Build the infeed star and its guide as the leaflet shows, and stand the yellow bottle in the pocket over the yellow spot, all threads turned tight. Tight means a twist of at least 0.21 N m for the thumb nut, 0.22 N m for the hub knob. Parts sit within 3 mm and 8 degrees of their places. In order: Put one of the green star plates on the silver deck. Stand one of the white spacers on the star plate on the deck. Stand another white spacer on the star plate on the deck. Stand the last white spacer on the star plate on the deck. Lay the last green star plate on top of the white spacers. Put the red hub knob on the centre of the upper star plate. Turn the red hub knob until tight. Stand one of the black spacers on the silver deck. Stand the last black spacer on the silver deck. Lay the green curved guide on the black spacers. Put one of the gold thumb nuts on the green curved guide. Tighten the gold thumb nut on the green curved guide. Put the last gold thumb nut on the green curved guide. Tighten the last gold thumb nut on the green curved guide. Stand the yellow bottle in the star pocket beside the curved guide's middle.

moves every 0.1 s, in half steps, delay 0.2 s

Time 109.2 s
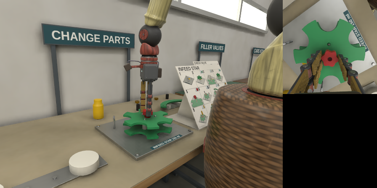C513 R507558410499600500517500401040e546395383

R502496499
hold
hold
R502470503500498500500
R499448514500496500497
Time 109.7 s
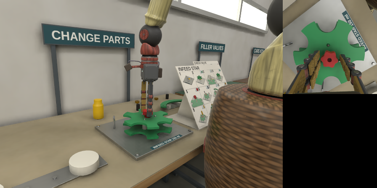C513 R507558409499600500514500401051e546395383

R492448552501488502500
R487470590500478500500
R481488618499472498500
R479502626499468498500
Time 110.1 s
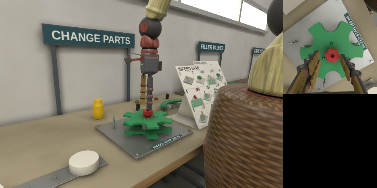C513 R507551413499600500518501402050e551392382

R479508626502464499500
R481508625503462501500
R481508622503462501500
R481510622503464501500
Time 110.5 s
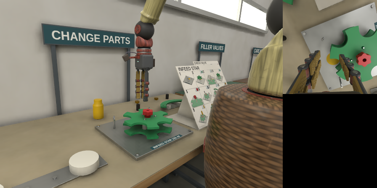C513 R502551438500600499539499408048e547397395

R481518622503464501500
R479524619503466501500
R482536605503470501500
R486544584503474501500
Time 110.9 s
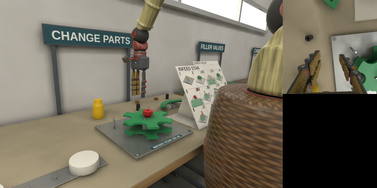C513 R498554464500600499562499421048e544407409

R491548550503482501500
R496542524503488501500
R499524506
R501506497
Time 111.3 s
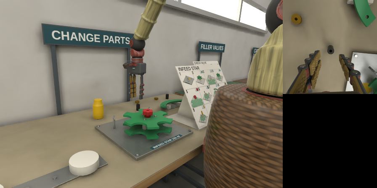C513 R495563482500600499575499434048e540420422

hold
hold
hold
hold
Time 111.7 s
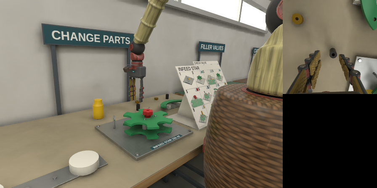C513 R495566483500600500577500436048e539422423

R498496497
hold
R500496496
hold
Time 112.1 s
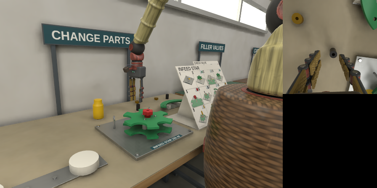C513 R495566483500600500577500436048e539422423

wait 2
R509502495
R516510492
R516524492
R510532496
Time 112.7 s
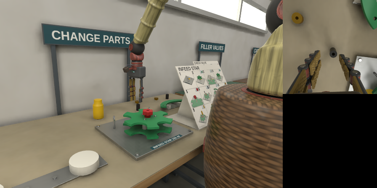C513 R495567483500600500577500436048e539422423

R505532497
R501526497500500500479
R501518497
R501510497
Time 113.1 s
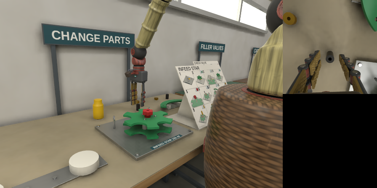C513 R497573482500600500577500436048e539426425

R502502496
hold
hold
R501498497500500500473
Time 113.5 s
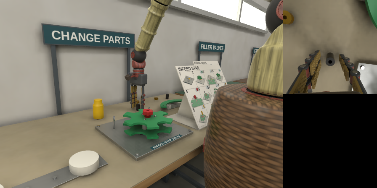C513 R497576482500600500577500436045e538428426

hold
hold
hold
hold
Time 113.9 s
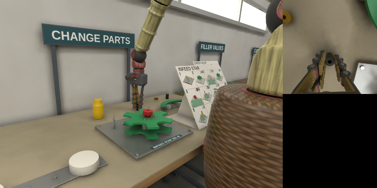C513 R497576482500600500577500436020e538428426

hold
R503474493501494502500
R505448485501488502500
R513428464500478500500
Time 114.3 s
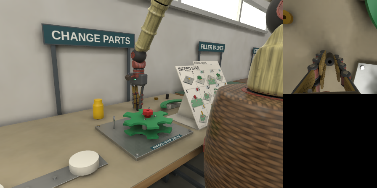C513 R497576482500600500577500436019e538428426

R522426437499470498500
R529434417500462500500
R532444407500460500500
R535456401499458498500
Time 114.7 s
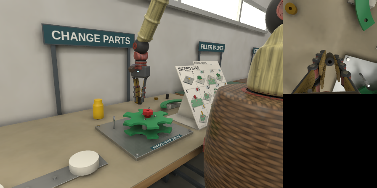C513 R500563473500600501587501450019e542417419

R533462402499460498500
R531472406497464499500
R529484417497470499500
R521506442497478499500
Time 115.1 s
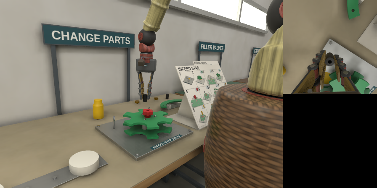C513 R507555454499600501597501477019e548403405

R512522469500486500500
R504520488
hold
hold
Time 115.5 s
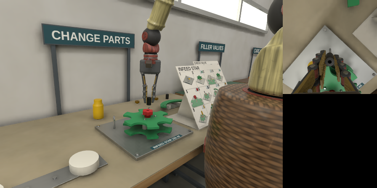C513 R510556444499600501600501490019e549400399

hold
hold
R502498499
R502502499
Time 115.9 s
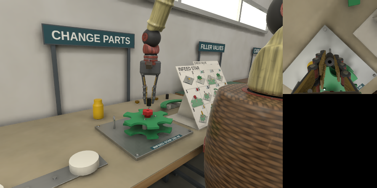C513 R510557444499600501600501491019e549400400

R503506501
R502508499
R502506499
R501506497500500500500
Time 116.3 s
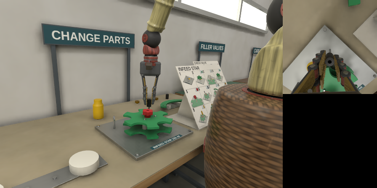C513 R511558444499600501600501491019e549401400

R502504499
R502506499
R502504499
R501506497
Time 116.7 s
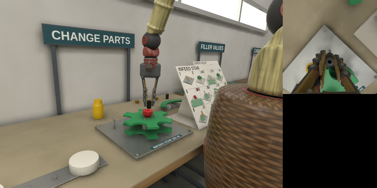C513 R511560444500600501600501491019e548402401

R501504497
R501504497
hold
R501498497
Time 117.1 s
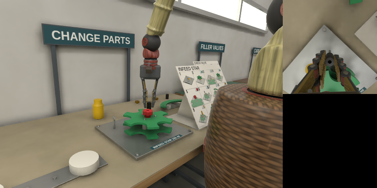C513 R511562444500600501600501491019e547403402

hold
R502498496
R505498497
hold
R503498501
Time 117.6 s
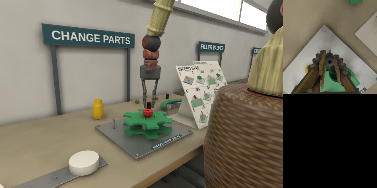C513 R511562444499600501600501491019e547403402

R500498500
R497498499
R496496498500500500500
R500496496
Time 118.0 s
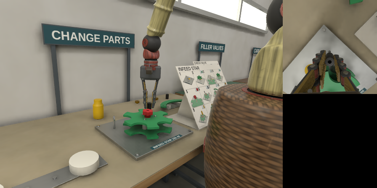C513 R511563444499600500600501491019e547404402

R501496494
R504498495
R502502496
R502506499
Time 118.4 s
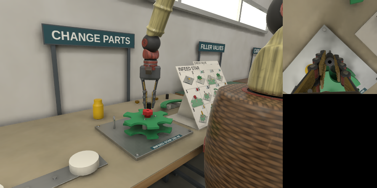C513 R510563444500600501600500491019e547404402

R502510499
R502516499
R502498499
R501484497
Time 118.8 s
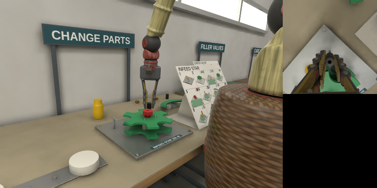C513 R511563444499600500600501491019e547404403

hold
R502496496
hold
hold
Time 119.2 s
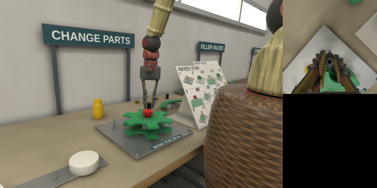C513 R511563444499600501600501491019e547404402

hold
R500496500
hold
R502498499
hold
